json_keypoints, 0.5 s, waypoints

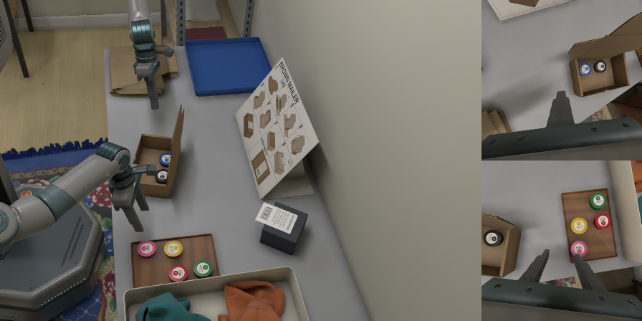R 575 -254 874, 22 0 -97, 1 -100 0, 64. L 522 193 911, 18 -26 -95, -2 -97 26, 0. Base. Camera 837 -1083 2092, 0 67 -74, 99 9 9
{"right": {"points": [547.7, -254.6, 990.8, 574.2, -212.1, 873.8, 575.1, -296.6, 873.9]}, "left": {"points": [501.4, 224.1, 1025.2, 522.2, 183.6, 913.7, 522.7, 202.9, 908.6]}, "base": [0.0, 0.0, 0.000]}

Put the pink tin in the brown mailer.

{"right": {"points": [566.5, -314.7, 972.4, 593.1, -272.6, 855.3, 593.9, -357.1, 855.6]}, "left": {"points": [501.7, 224.0, 1025.1, 522.4, 183.6, 913.6, 522.9, 202.9, 908.5]}, "base": [0.0, 0.1, 0.000]}
